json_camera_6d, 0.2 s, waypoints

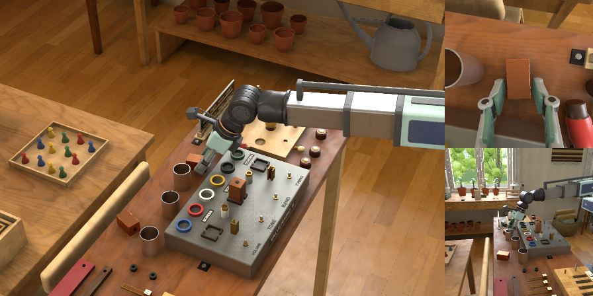R -48 35 1772, -44 59 67, 26 -63 73, 41. Base. Camera 1204, -1 -76 -65
{"arm": {"position": [-0.048, 0.035, 1.772], "rotation": [-0.858, -0.499, -0.121, 0.264, -0.631, 0.729], "gripper": 0.041}, "base": [0.000, 0.000, 0.000]}

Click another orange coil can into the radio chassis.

{"arm": {"position": [-0.048, 0.036, 1.774], "rotation": [-0.859, -0.498, -0.120, 0.264, -0.631, 0.729], "gripper": 0.041}, "base": [0.000, 0.000, 0.000]}
